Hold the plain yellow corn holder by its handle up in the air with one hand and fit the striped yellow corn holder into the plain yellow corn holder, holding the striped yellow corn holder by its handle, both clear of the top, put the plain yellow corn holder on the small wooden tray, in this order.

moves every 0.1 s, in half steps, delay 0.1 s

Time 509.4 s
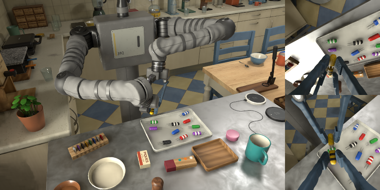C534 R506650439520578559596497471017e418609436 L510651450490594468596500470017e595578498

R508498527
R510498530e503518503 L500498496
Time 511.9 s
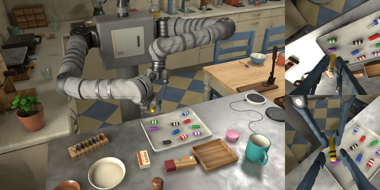C534 R506648440520578559596498472040e418610436 L510650450490594467596500470017e595578498

R447442450 L568512450500488500500
R447444461 L589518428500482500500
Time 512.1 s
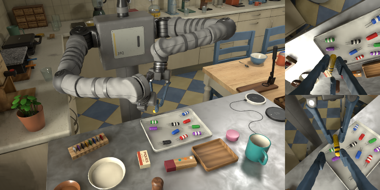C534 R503645436520578559596497471040e417607435 L513651448490594467596500472017e596579499

R456454476 L604522415500476500500
R468468487 L608524410500470500500
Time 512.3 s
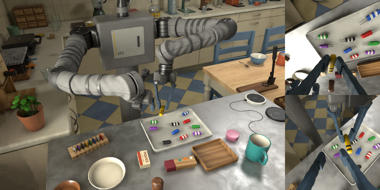C534 R499640433520578559596497471040e414603435 L520652442492594467597500476017e598580502

L608524408497466501500
L607526407497462501500
